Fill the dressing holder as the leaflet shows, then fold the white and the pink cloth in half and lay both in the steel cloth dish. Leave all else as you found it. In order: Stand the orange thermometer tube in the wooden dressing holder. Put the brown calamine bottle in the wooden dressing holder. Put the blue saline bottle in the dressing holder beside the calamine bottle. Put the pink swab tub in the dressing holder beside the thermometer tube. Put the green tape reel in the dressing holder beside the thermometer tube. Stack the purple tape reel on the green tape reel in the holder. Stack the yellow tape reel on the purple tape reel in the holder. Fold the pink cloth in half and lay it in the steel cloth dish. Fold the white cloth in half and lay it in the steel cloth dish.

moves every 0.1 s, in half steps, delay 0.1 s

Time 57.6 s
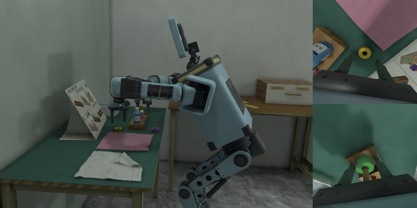C513 R478628728490595471595500468060e543574793 L447619655494599512410500456063e472555575

R500478500
R500456500
R500432500
R500412500
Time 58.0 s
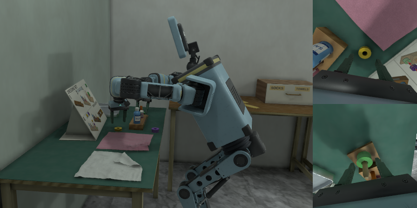C513 R478621728490595471595500467060e543572794 L447619655494599512410500456063e472555575

R497400501e497452501
R498398499e495450497
R502398494e493452493
R503404485e487452486
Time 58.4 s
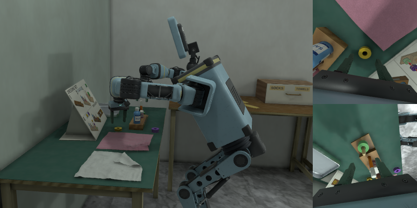C513 R479599728490595471595500468060e542563793 L447618655494599512410500456063e472555575

R514440456e481466482
R524480427e473480476
R530516411
R531534410
